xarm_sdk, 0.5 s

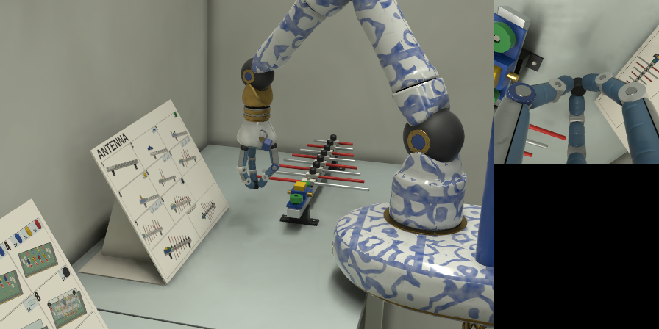R 449 -169 109, -1 0 -100, 100 -1 -1, 12, tips 0 -12 146, 13 8 146, -13 8 146. Base. Camera 33 1409 713, 25 -91 -33, -96 -27 2
arm.set_servo_cartesian([448.7, -169.0, 108.5, -179.4, -0.2, 89.4])
arm.set_gripper_position(73)
arm.move_thumb(0.0, -12.0, 146.2)
arm.move_index(13.1, 7.6, 146.4)
arm.move_middle(-13.0, 7.8, 145.8)
base.move(0.0, 0.0, 0.0)

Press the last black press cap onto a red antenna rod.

arm.set_servo_cartesian([373.2, -281.1, 119.2, -179.4, -0.2, 89.4])
arm.set_gripper_position(0)
arm.move_thumb(0.0, -1.6, 140.6)
arm.move_index(-0.8, 0.2, 138.4)
arm.move_middle(-0.5, 0.2, 138.5)
base.move(0.0, 0.1, 0.0)
